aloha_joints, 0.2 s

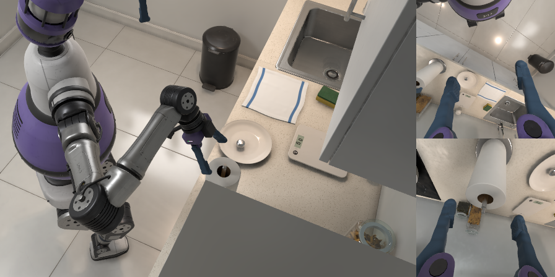R joints 12 109 18 122 -89 98 -104, 378 -475 1201, 38 -37 -85, 71 71 0, 99. L joints 163 -6 -114 57 -14 110 -119, 304 -47 1399, 0 0 -100, 0 100 0, 100. Torso joints 236. Camera 68 -1007 2153, 27 51 -82, 92 -38 7
[2.837, -0.106, -1.987, 0.993, -0.251, 1.916, -2.084, 1.00, 0.211, 1.906, 0.321, 2.127, -1.550, 1.710, -1.819, 0.99, 0.236]

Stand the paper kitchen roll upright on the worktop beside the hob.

[2.836, -0.108, -1.987, 0.991, -0.251, 1.917, -2.084, 1.00, 0.207, 1.877, 0.292, 2.121, -1.591, 1.696, -1.833, 0.99, 0.236]
